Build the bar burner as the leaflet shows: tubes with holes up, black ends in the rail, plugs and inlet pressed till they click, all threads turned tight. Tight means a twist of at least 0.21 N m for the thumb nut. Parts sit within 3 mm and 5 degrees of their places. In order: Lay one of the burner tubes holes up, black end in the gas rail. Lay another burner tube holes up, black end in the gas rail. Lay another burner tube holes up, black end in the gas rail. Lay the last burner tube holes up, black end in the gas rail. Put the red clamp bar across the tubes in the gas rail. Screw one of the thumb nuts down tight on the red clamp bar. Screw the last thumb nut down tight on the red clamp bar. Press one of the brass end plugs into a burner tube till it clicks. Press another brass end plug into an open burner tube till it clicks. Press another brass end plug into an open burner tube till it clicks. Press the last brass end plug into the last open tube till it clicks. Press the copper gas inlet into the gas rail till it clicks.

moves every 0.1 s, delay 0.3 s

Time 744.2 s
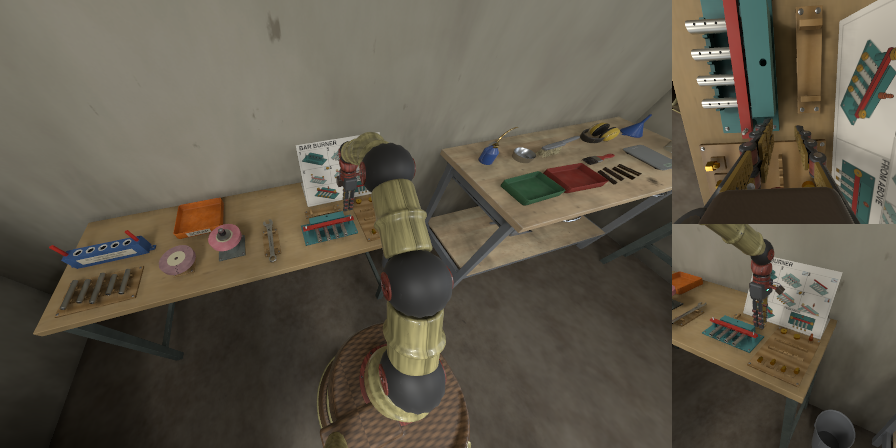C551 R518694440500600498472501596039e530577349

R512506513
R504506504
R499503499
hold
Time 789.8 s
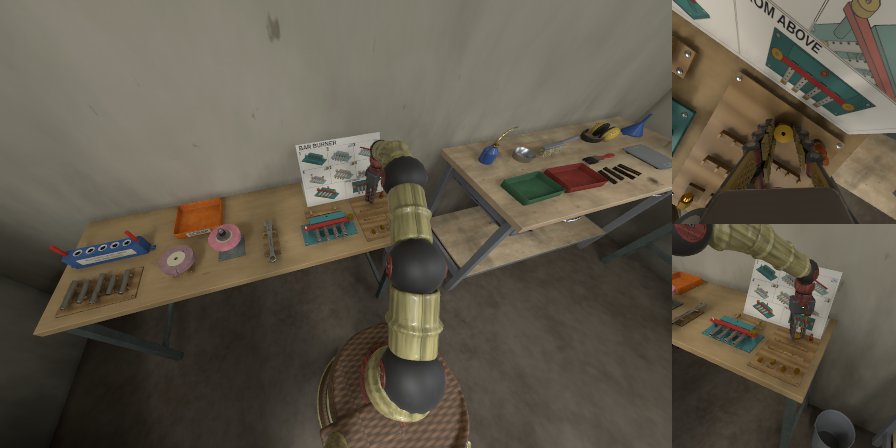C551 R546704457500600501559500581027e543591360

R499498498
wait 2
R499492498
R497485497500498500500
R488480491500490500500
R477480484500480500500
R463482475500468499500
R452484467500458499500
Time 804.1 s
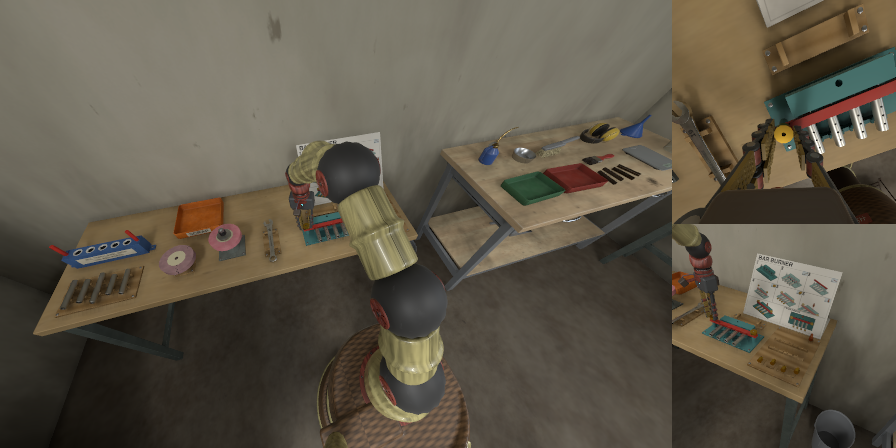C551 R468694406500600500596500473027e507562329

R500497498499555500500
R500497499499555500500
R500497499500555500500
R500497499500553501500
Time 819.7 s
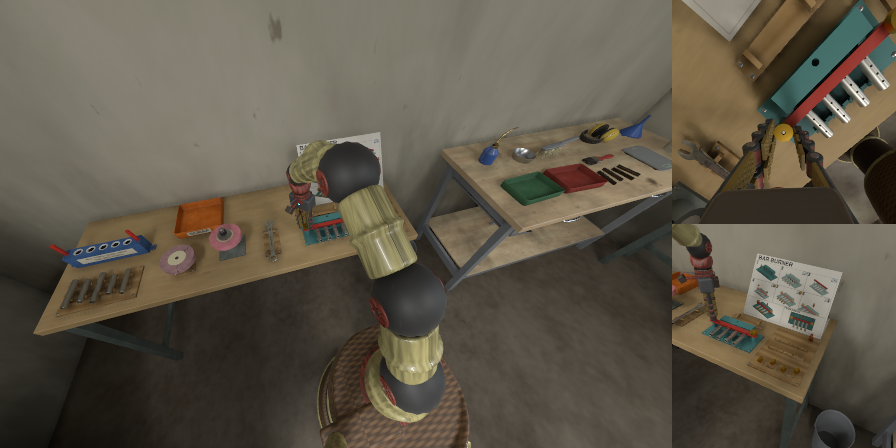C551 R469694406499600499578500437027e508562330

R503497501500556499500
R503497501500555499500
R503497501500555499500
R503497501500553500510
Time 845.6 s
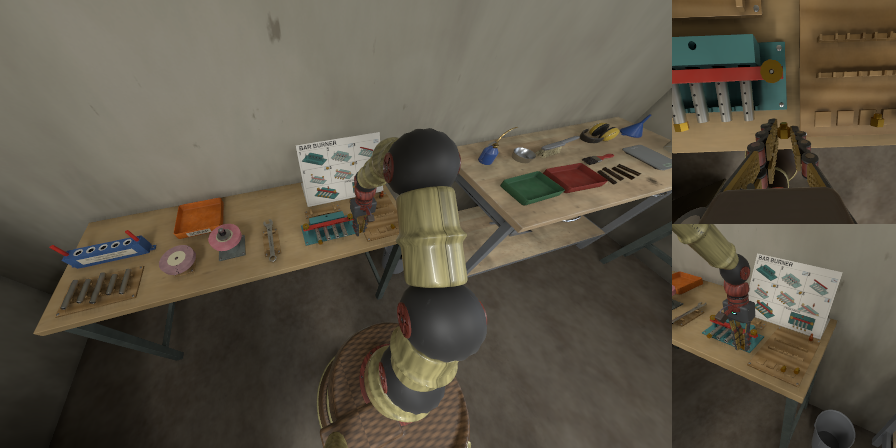C551 R521695398501600500596499529019e530552321

R466508486
R479513491500500501500
R491514496
R498511498
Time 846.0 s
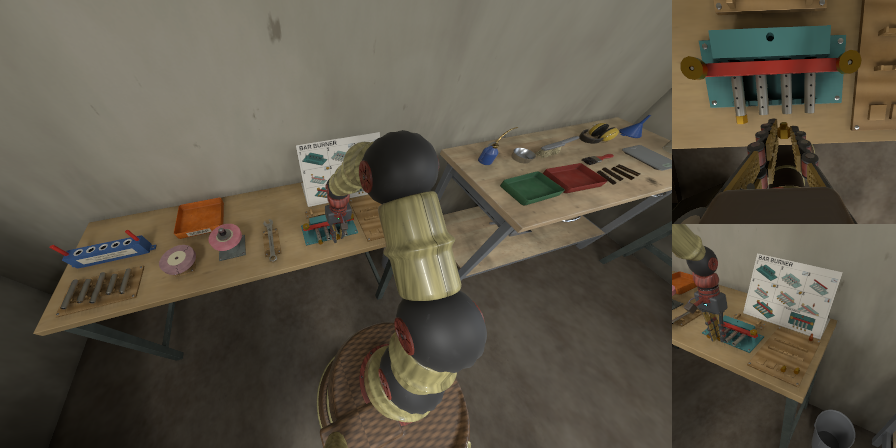C551 R499695390500600501596500529019e522552318

R501505499
hold
hold
hold
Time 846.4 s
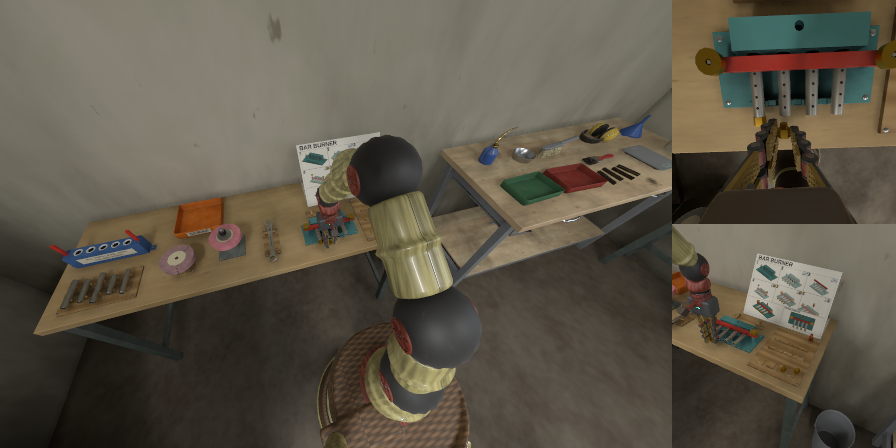C551 R495701388499600501596500529019e520554320

hold
R503499500
hold
hold
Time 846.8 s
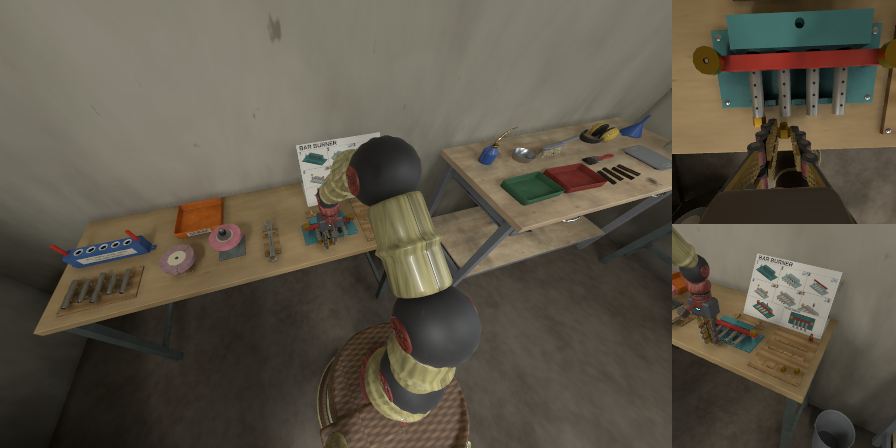C551 R495701388499600501596500529019e520554320

hold
R501499500
hold
R500500501499500500500
R499499503
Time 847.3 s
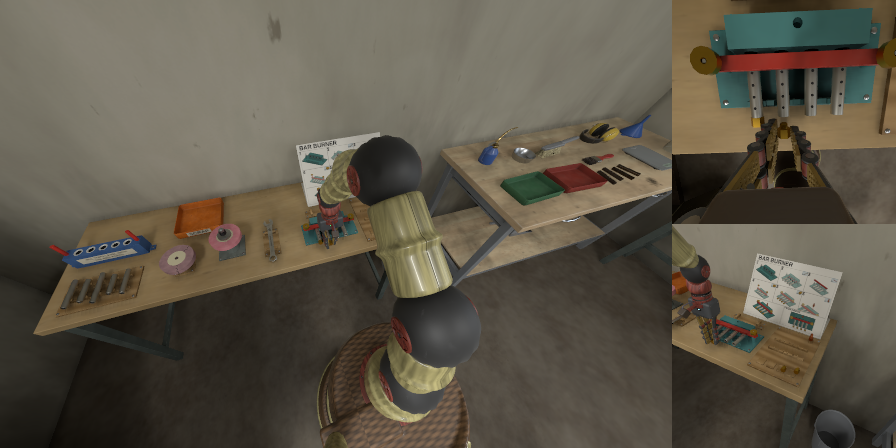C551 R495701388499600501596500529019e520554320

R499499505
R500498504
R501498503
R501498503
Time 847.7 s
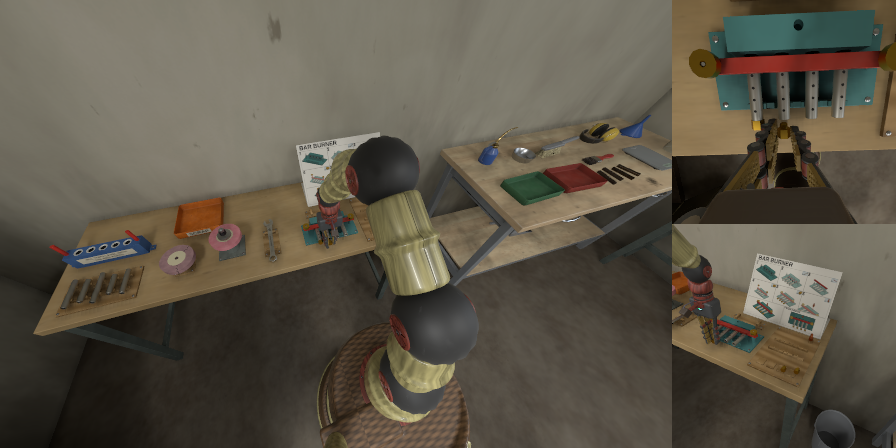C551 R495702389500600500596501529019e519555321

R501498503
R500498503
R499498504
R499498504
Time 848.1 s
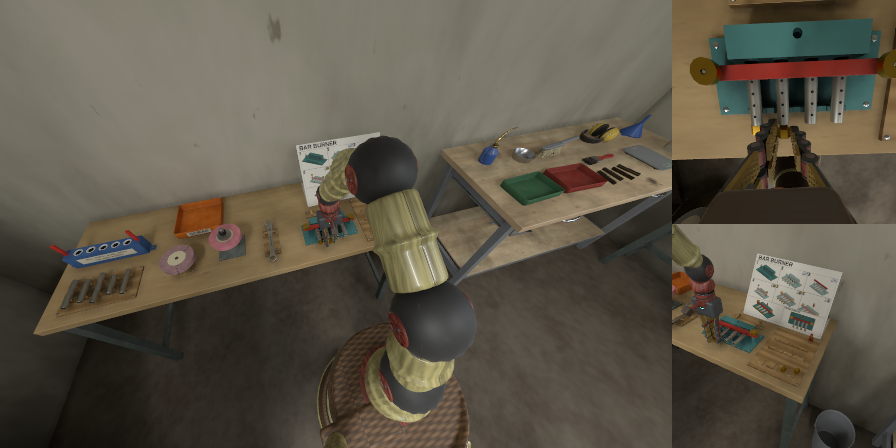C551 R495702391499600500596501529019e519556322

R499497505
R499496506
R499495507501500500500
hold
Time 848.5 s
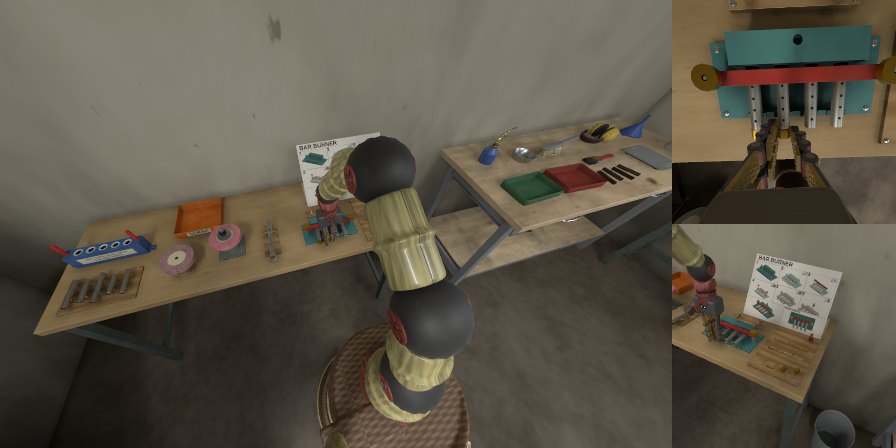C551 R494702393500600499596501529019e519557324

R501498500501500500500
hold
hold
hold
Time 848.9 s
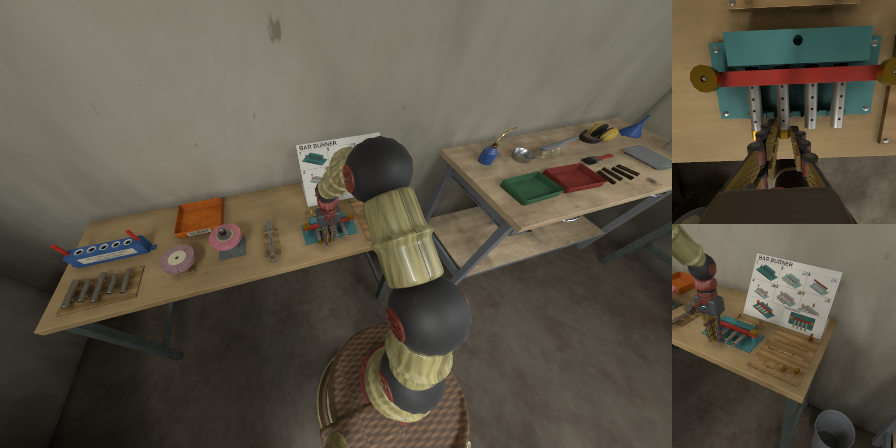C551 R494702393500600498596500529019e518557325

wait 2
R501498500501500501510
R501498500501500501508
hold
R501497500501500500500
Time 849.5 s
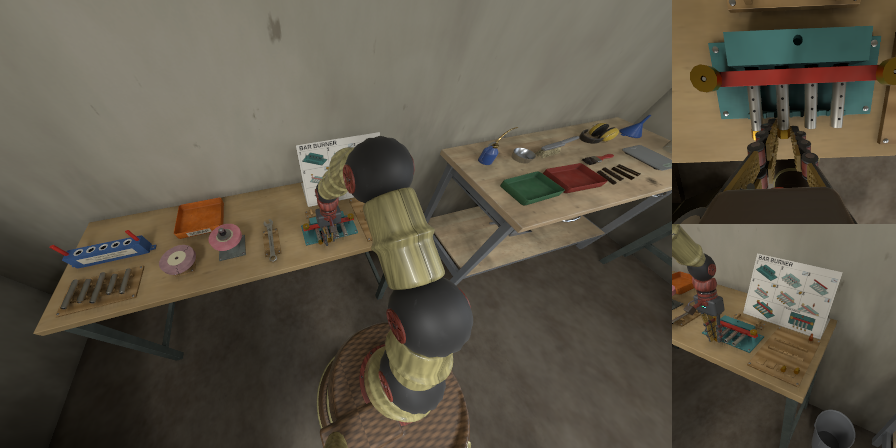C551 R494702393500600499596500529019e519557324

hold
hold
hold
R501499499
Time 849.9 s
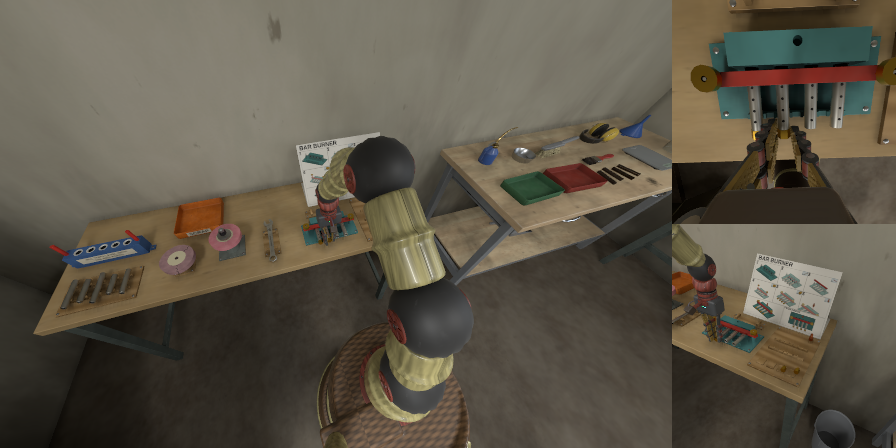C551 R494701393500600499596500529024e519556323

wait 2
R501491499
R502483499
R505476500
R512475502
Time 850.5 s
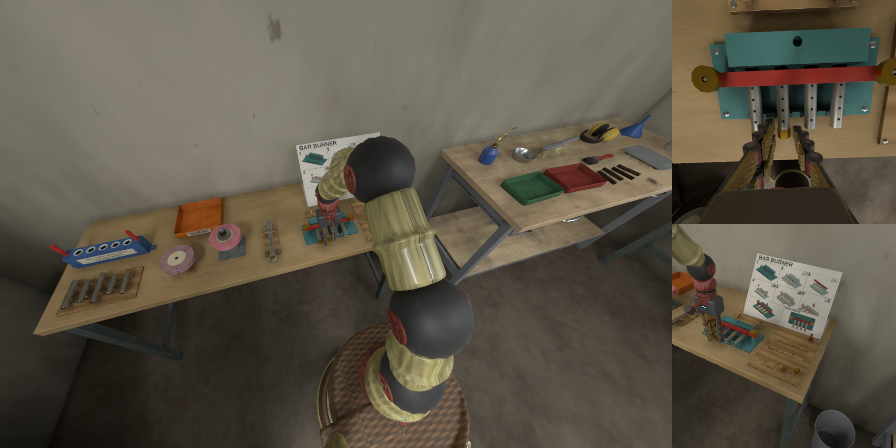C551 R494701392500600500596500529027e519556323

R527479507
R543485511500500500500
R556493514
R562499515
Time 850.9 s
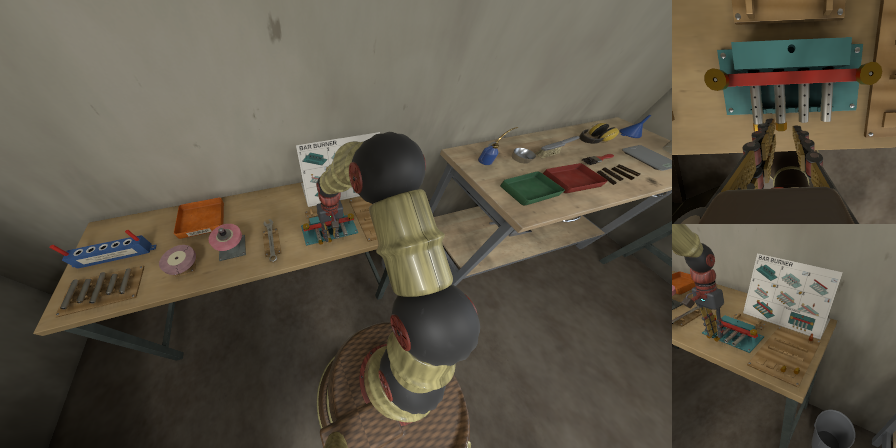C551 R498692394500600500596500529027e523551319

R564502515
R563504515501500499500
R563504516
R563504515
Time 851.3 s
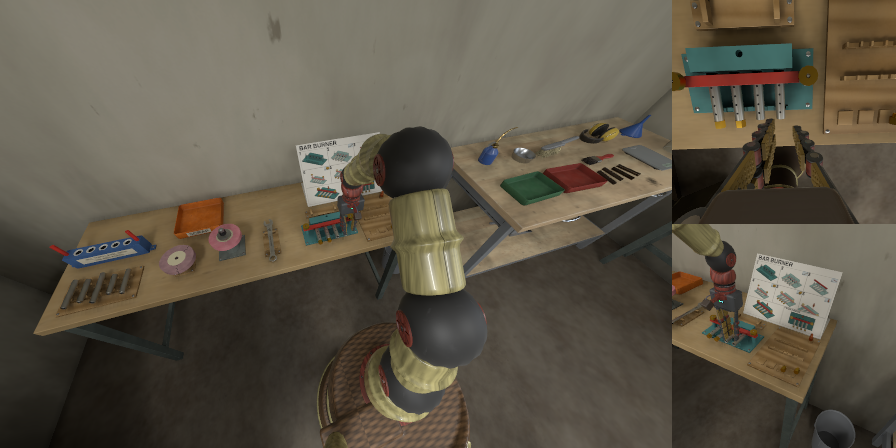C551 R521690400499600500596501529027e534551322

R560504515
R556504514501500499500
R546504511
R535504508
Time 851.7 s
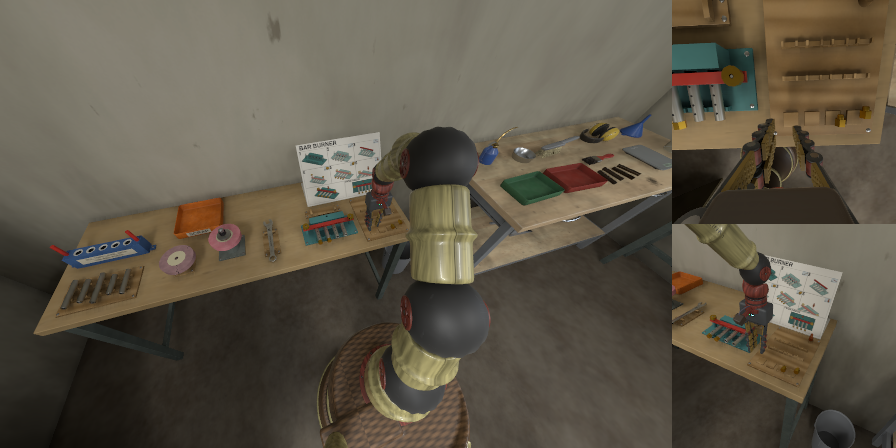C551 R548692407499600500596501529027e545555327

R520504505
R508505502
R502502500
hold
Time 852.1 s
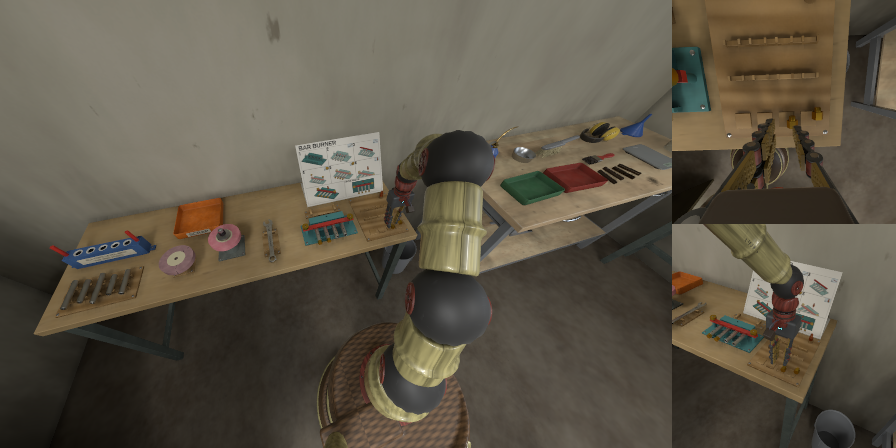C551 R566695411499600501596501529027e552559331

hold
hold
hold
hold
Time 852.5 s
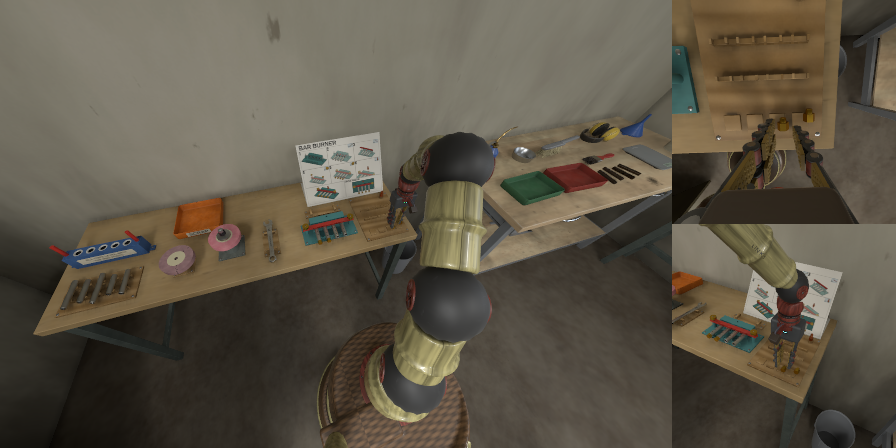C551 R567696412499600501596500529027e552559331

R498498498
hold
R498498498
hold
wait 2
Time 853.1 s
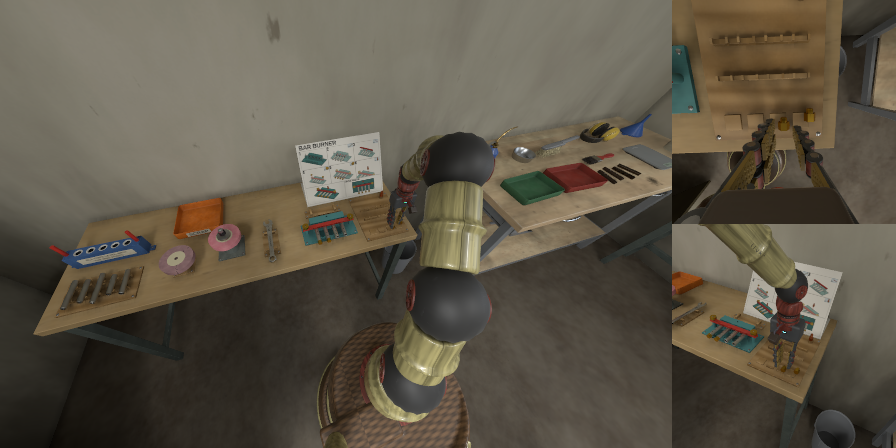C551 R567696412499600501596500529027e552559331

R500502499
R500507499
R500512499
R500513499
R500510499
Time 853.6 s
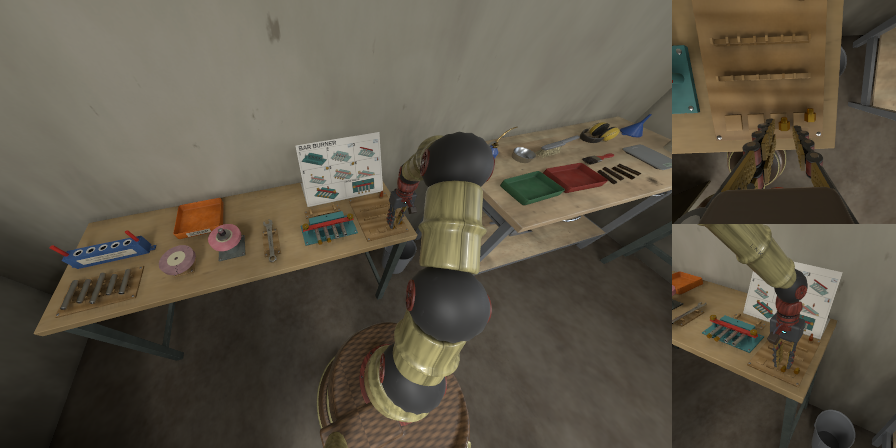C551 R567697412499600501596500529027e552560332

R499506499
hold
hold
hold
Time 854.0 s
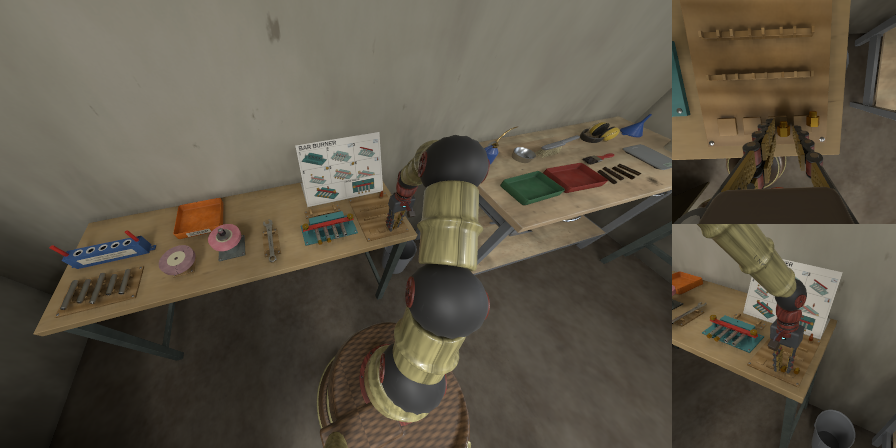C551 R567703412499600501596500529027e553563334

R500499499500500500473
hold
hold
hold
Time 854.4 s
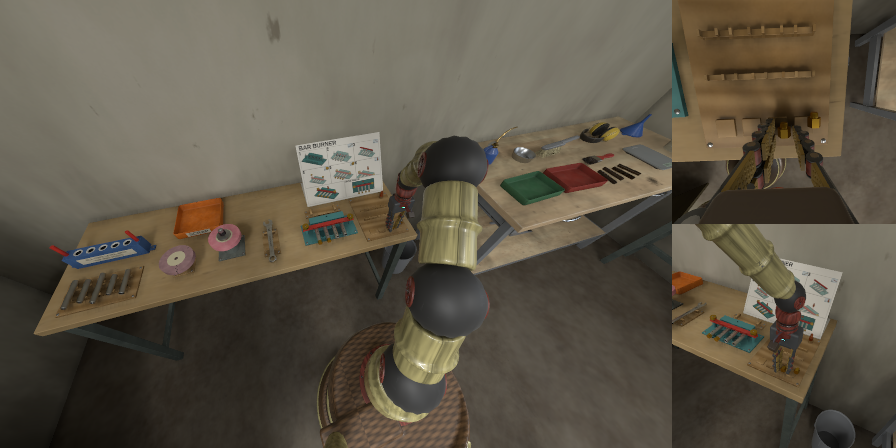C551 R567703412499600501596500529027e553563334

hold
hold
hold
hold
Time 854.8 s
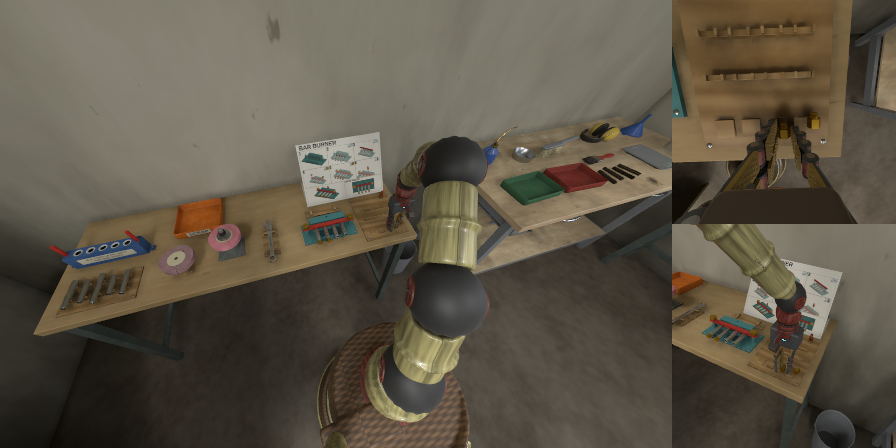C551 R567703412499600501596500529019e553563334

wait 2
R497493498
R493489496
R480487492
R465489487
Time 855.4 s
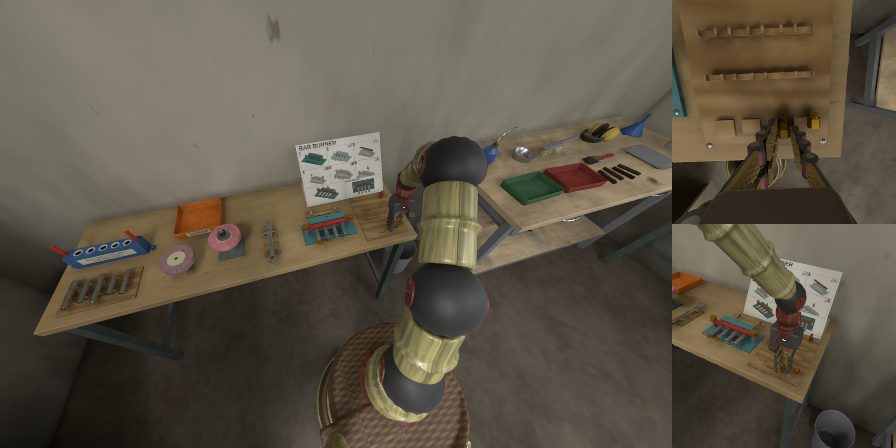C551 R567703412499600501596500529019e552562334

R450490483
R442491480
R440491479
R440491478
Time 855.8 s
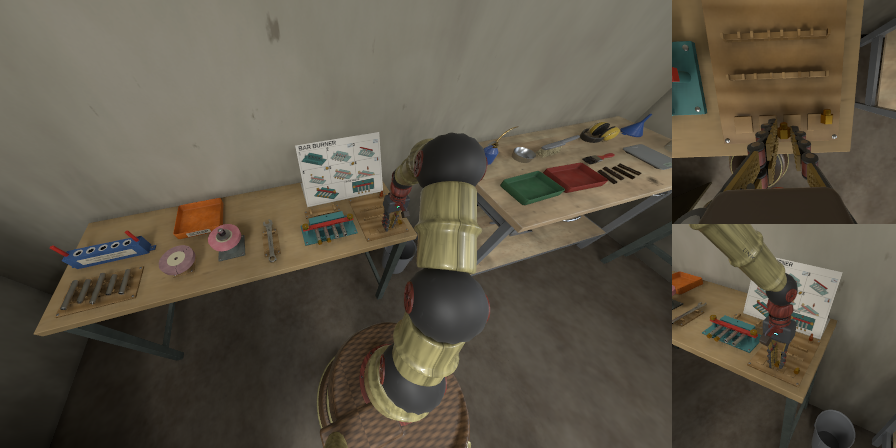C551 R556699408500600501596500529019e545557329

R440491478
R440492479
R445496481
R452501483
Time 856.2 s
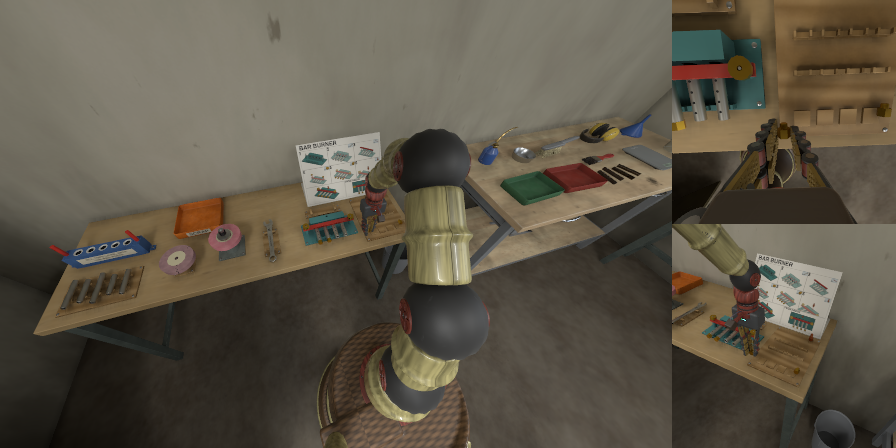C551 R530696400501600502596499529019e534552322

R466508488
R479513493
R491514497
R498511499501501501500
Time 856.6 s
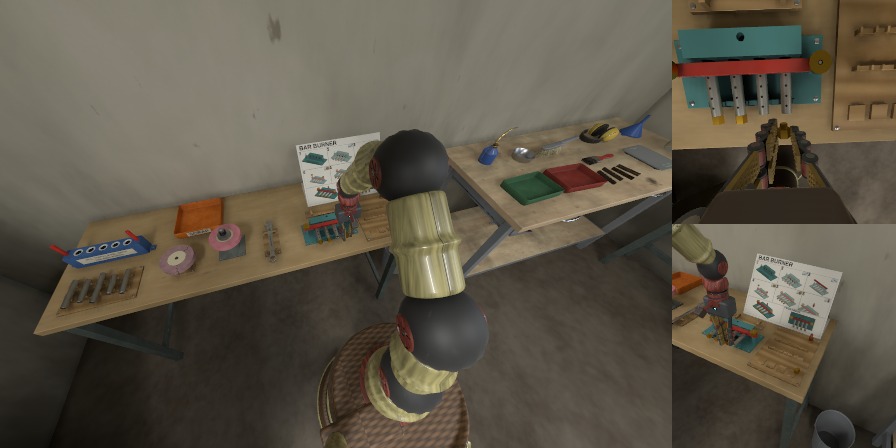C551 R508695392501600501596499529019e525552319

R501505499
hold
R501498499
hold
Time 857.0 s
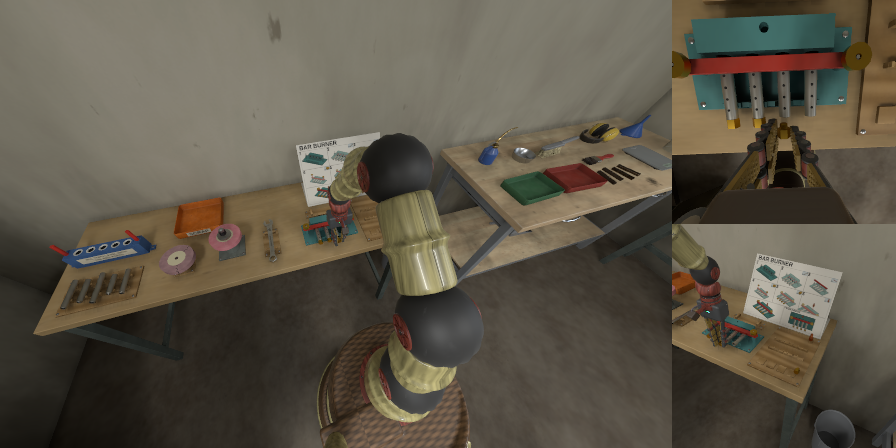C551 R504701391500600502596500528019e524554321

hold
hold
R502498500
hold
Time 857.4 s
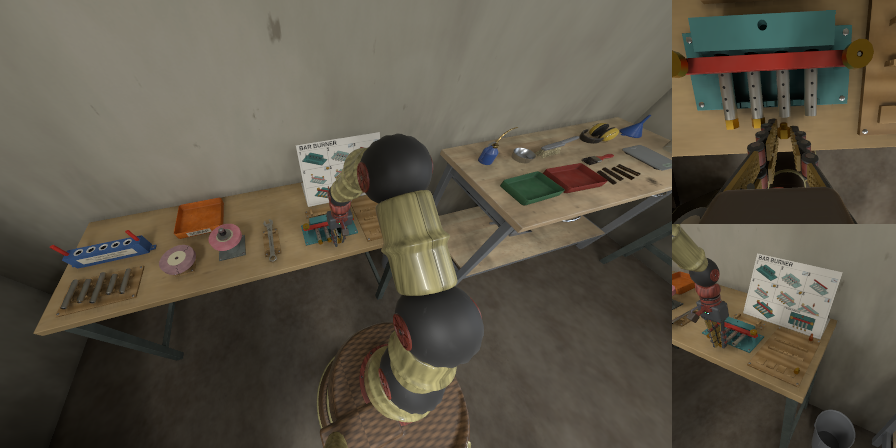C551 R504701391500600502596500528019e524554321

hold
hold
R501499500
R501500500
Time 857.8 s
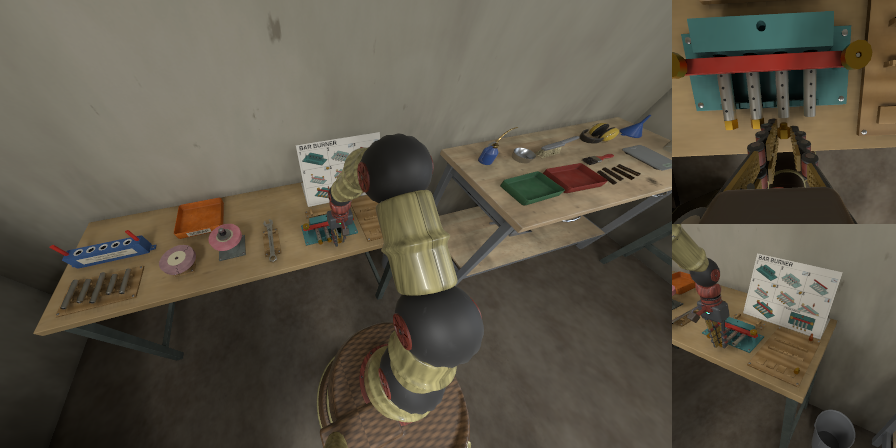C551 R505701391500600502596500528019e524554321

R500500501
R500499501
R500498502
R500498502
R500498502
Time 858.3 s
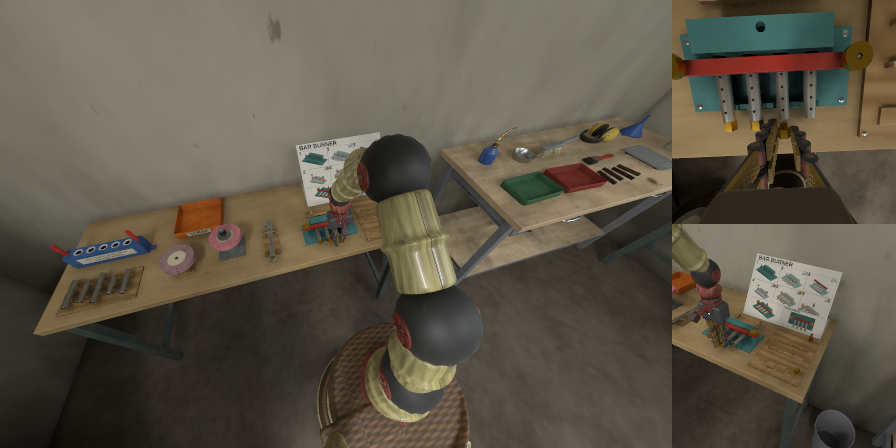C551 R504702392500600502596500528019e524555322

R501498502
R501498502
R500499503
R499499504
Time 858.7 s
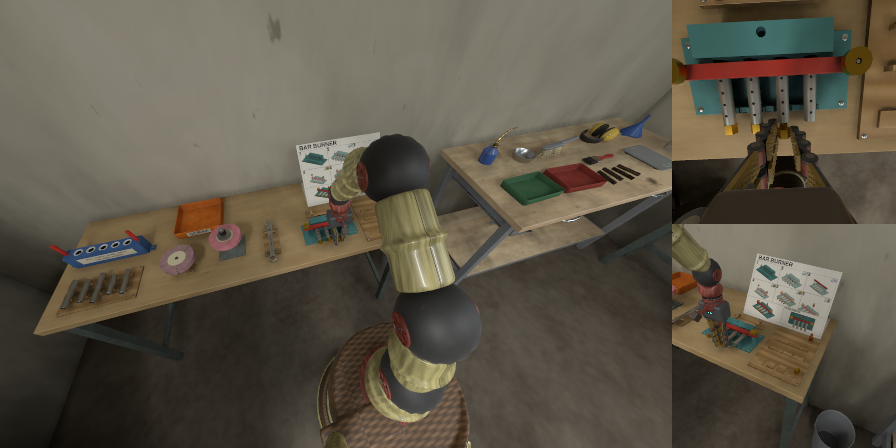C551 R504702393500600502596500528019e524555322

R499498504
R499498504
R499497504
R499496505
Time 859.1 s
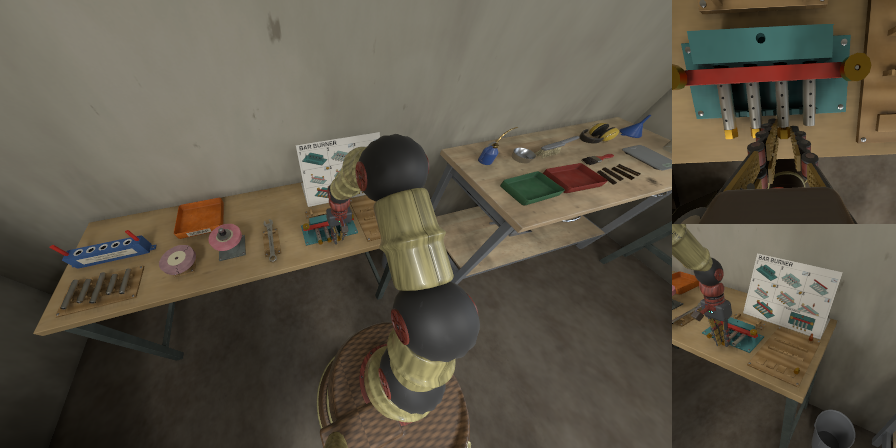C551 R504702395500600502596500528019e523556324

R499496506
R498495507
hold
R501499500501500500500
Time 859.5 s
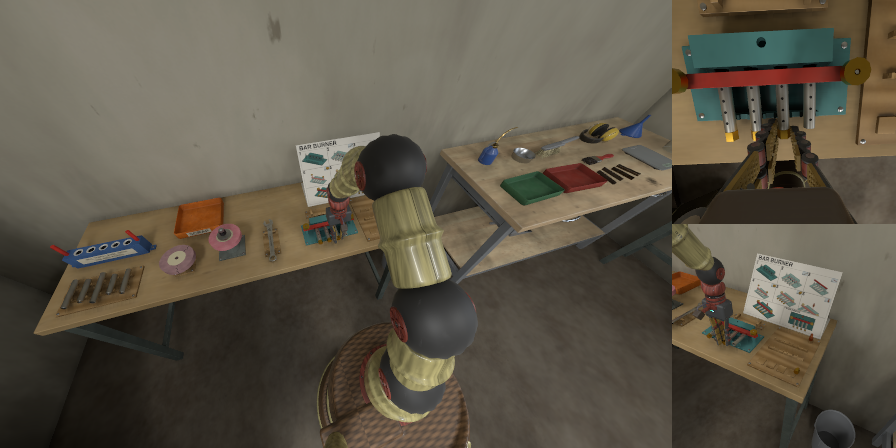C551 R503702396500600501596500528019e523556325

hold
hold
hold
hold
